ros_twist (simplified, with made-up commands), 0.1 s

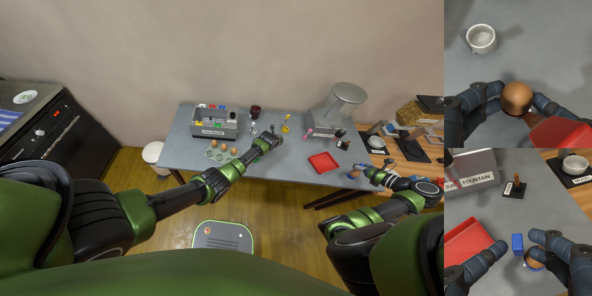R 505 -657 118, 72 -16 -68, -22 -98 0, 23, tips 0 -21 145, 12 20 147, -12 20 147. L 666 -208 43, 55 10 -83, 18 -98 0, 31, tips 0 24 145, 12 -24 146, -12 -25 146. Base. Camera 102 5 808, 52 7 -85, 12 -99 0

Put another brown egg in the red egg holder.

right_twist: {linear: {x: 0.000, y: 0.000, z: 0.000}, angular: {x: 0.00, y: 0.00, z: 0.00}}
right_gripper: {position: 0.024}
right_thumb: {thumb_x: 0.000, thumb_y: 0.000, thumb_z: 0.000}
right_index: {index_x: 0.000, index_y: 0.000, index_z: 0.000}
right_middle: {middle_x: 0.000, middle_y: 0.000, middle_z: 0.000}
left_twist: {linear: {x: 0.000, y: 0.000, z: 0.000}, angular: {x: 0.00, y: 0.00, z: 0.00}}
left_gripper: {position: 0.016}
left_thumb: {thumb_x: 0.000, thumb_y: 0.000, thumb_z: 0.000}
left_index: {index_x: 0.000, index_y: 0.000, index_z: 0.000}
left_middle: {middle_x: 0.000, middle_y: 0.000, middle_z: 0.000}
cmd_vel: {linear: {x: 0.000, y: 0.000}, angular: {z: 0.00}}
